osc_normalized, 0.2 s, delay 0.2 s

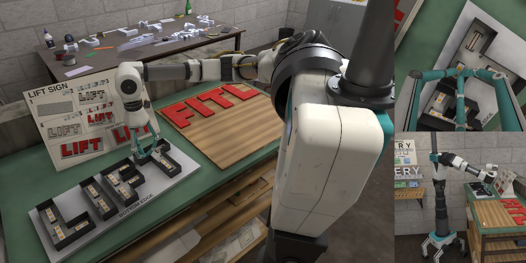R 495 -283 900, -3 2 -100, -84 54 4, 4, tips 0 -13 198, 5 4 197, -5 4 197. Base. Camera 98 352 1549, 23 -76 -60, -96 -27 -3

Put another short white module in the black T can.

[0.004, -0.013, 0.000, 0.001, 0.003, 0.027, 1.00, 0.000, 0.000, 0.000, 0.000, 0.000, 0.000, 0.000, 0.000, 0.000, 0.000, 0.000, 0.000]
